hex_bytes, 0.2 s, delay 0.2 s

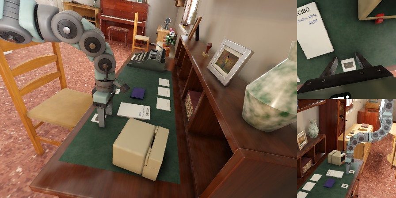R -118 423 454, 0 100 0, -12 0 -99, 68. Camera 435, 9 55 83, 99 -15 0

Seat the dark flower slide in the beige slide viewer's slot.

8008008008008008008F4
